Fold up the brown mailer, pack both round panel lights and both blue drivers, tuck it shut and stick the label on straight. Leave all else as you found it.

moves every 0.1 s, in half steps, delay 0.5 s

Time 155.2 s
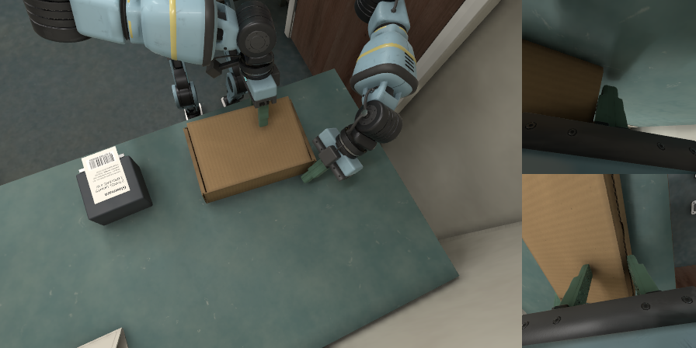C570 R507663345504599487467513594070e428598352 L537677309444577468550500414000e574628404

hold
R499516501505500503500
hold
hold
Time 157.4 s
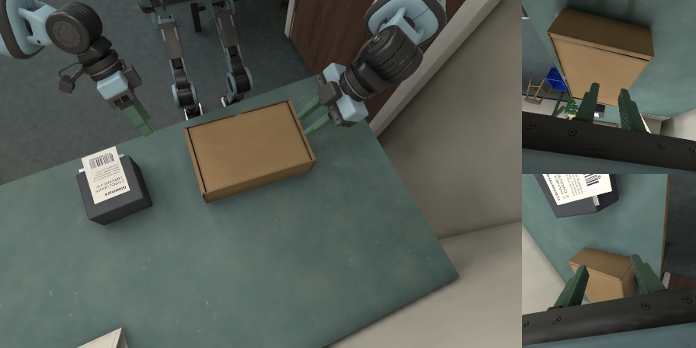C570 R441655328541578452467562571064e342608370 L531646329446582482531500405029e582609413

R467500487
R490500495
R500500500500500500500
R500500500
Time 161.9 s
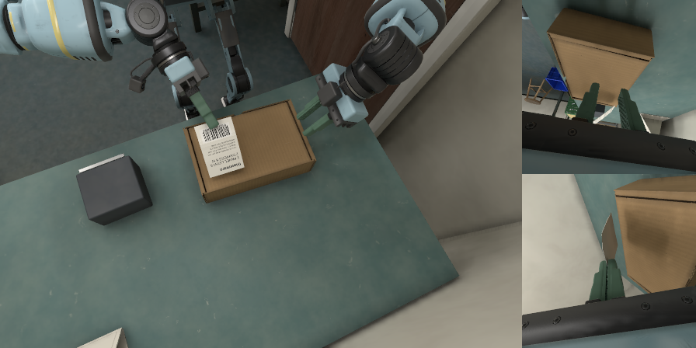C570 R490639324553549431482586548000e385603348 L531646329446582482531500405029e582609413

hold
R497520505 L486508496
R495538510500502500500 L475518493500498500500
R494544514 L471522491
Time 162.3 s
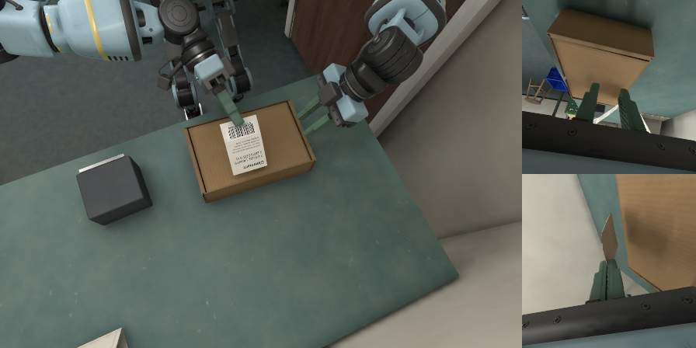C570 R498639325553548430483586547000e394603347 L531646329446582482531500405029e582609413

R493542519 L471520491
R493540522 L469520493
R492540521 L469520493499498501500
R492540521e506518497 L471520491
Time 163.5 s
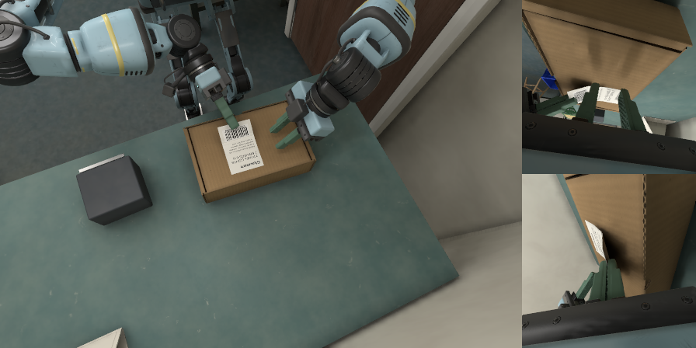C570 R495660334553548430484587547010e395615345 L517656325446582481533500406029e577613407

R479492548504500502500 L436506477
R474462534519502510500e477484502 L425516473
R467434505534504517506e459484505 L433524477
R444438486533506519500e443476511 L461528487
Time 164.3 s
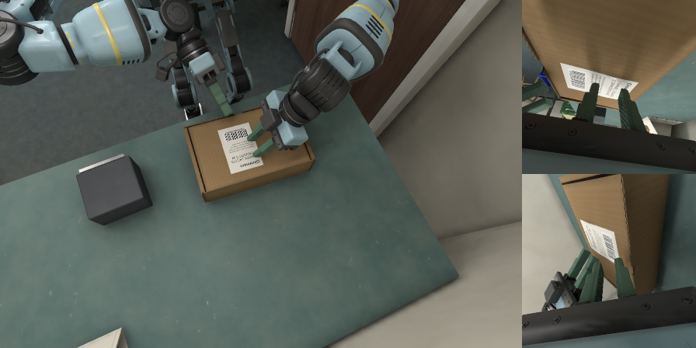C570 R487650340547563438478576561024e391613345 L500660319446582481533500406029e567614399

R404470471515512519520 L480492558
R425476479512510516500e453482523 L485510546
R447484483508506512500 L496518517e508498506
R472492490505504506500 L501524501
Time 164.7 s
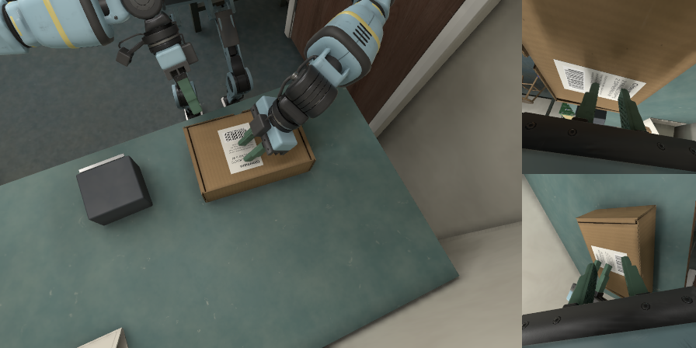C570 R467643334530578445472562573050e376607350 L499658321446582480534500406029e567613399

R492498497 L500522497
L500516500
hold
hold
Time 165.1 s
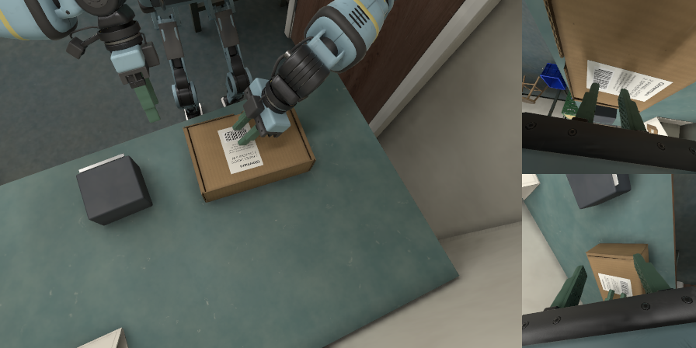C570 R452638330519584450471554579070e365604355 L497660328446582480534500406029e571612402

hold
hold
hold
R502502496
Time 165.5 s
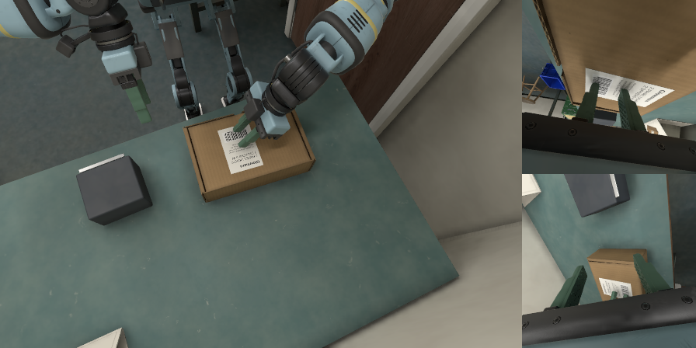C570 R451638330518585450471553580070e364604355 L497662328446582480534499406029e571612402

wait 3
L511474503
L526436509503500500507
L545416514
L558422523501500499517
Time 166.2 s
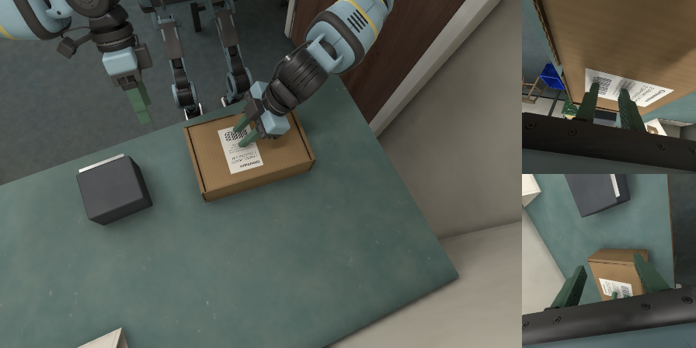C570 R451638329518585450471553580070e365604355 L497662328446582480534499406029e571612402

L565428525
R500500500 L564432523500502500529
L553444517
L538462512e512482519
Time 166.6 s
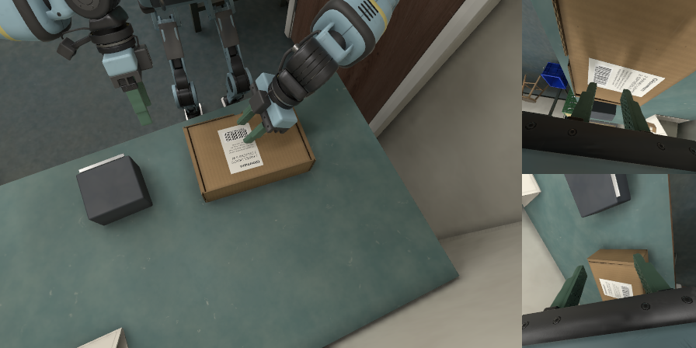C570 R451638329518585450471553580070e365604355 L502651330446582480534500406036e575608406

L518480505
hold
L500500500
hold
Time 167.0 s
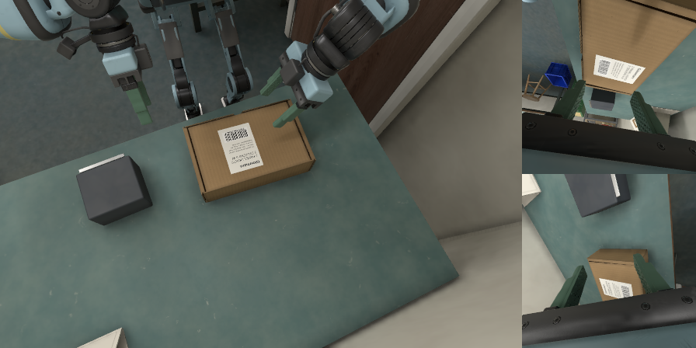C570 R451638329518585450471553580070e365604355 L516636335446582481533500406079e581603413

hold
hold
hold
hold
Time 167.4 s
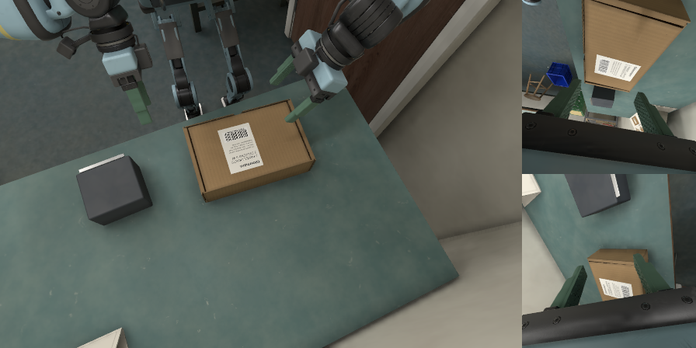C570 R451638329518585450471553580070e365604355 L518633336446582481533500406079e582601415

hold
hold
hold
hold
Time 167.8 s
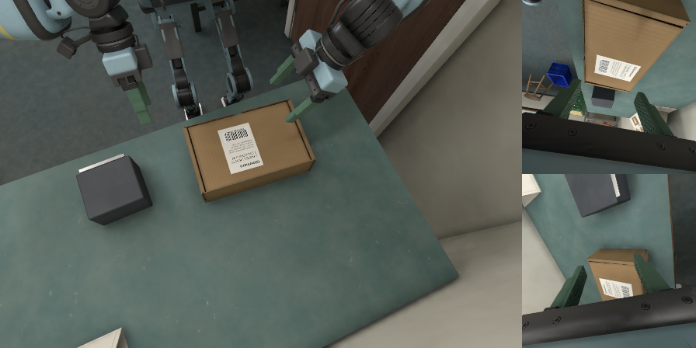C570 R451638329518585450471553580070e365604355 L518633336446582481533500406079e582601415

hold
hold
hold
hold
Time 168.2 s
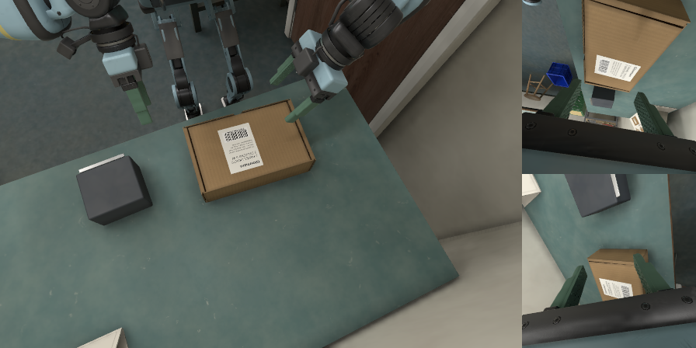C570 R451638329518585450471553580070e365604355 L518633336446582481533500406079e582601415

done
